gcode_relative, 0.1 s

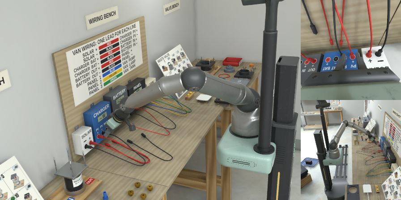R 661 266 116, 60 -5 -80, 9 100 0, 31. Base. Camera -273 1567 951, 43 -81 -39, -90 -44 -8

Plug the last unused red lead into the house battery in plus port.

G91 G1 X-7.7 Y-19.7 Z-0.5 A0.1 B-0.5 C-1.3 S30.5
